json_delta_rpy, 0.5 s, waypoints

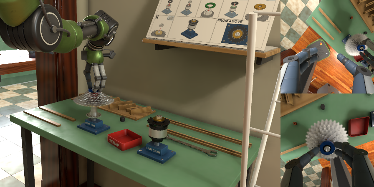R 521 142 159, 0 -2 -100, 1 -100 2, 38, tips 0 -29 145, 12 25 146, -12 27 147. L 373 254 285, 0 0 -100, 83 -56 0, 50, tips 0 34 145, 12 -33 147, -12 -33 146. Base. Camera 50 -757 435, 58 76 -28, 80 -60 5

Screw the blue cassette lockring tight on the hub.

{"right": {"position": {"x": -0.3, "y": 1.4, "z": 0.8}, "rotation": {"roll": 1.1, "pitch": 0.0, "yaw": 62.5}, "grip": 0.27, "thumb": {"thumb_x": 0.0, "thumb_y": 2.9, "thumb_z": 0.2}, "index": {"index_x": 0.0, "index_y": -1.4, "index_z": 1.0}, "middle": {"middle_x": 0.0, "middle_y": -2.9, "middle_z": 0.0}}, "left": {"position": {"x": 0.5, "y": 0.0, "z": -0.1}, "rotation": {"roll": 0.1, "pitch": 0.0, "yaw": 0.0}, "thumb": {"thumb_x": 0.0, "thumb_y": 0.2, "thumb_z": 0.0}, "index": {"index_x": 0.0, "index_y": -0.8, "index_z": 0.0}, "middle": {"middle_x": 0.0, "middle_y": -0.8, "middle_z": 0.0}}, "base": {"forward": 0.1, "left": 0.0, "turn_left": 0.0}}
